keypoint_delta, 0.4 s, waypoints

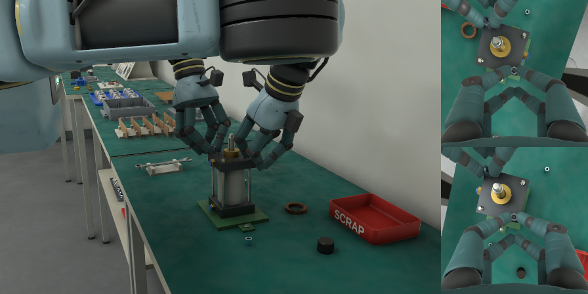R 64 237 714, -24 91 34, 81 -1 59, 4, tips 18 -10 130, 19 10 130, -19 5 128, -19 -5 128. L -27 236 774, 22 93 -29, -80 0 -60, 4, tips 18 10 130, 19 -11 130, -19 -5 128, -19 5 128. Base. Camera 359, 0 29 96, 100 1 0

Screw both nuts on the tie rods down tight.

R466500487548499532548499507t500508497i500490496m500492496r500508496 L532500513457499494457499469t500493498i500512495m500508496r500492496
